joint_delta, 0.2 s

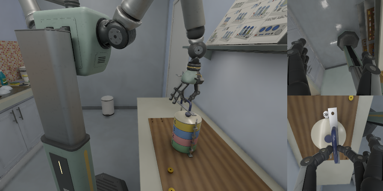R joints 16 142 -73 132 -28 17 -21, 145 -556 1125, -2 4 -100, -48 88 5, 6, tips 0 -13 144, 23 78 145, 0 10 146, -23 78 145. L joints -8 140 22 112 -73 48 -136, 430 361 1371, 0 0 -100, 0 -100 0, 126, tips 0 76 145, 23 -74 147, 0 -74 147, -23 -74 147. Torso joints 905. Base. Camera -500 -547 1367, 89 31 -35, 34 -94 2

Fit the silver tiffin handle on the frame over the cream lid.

R514495481493517474491494t500511495i500500500m500482491r500500500 L501500500501500500500500 B500500500
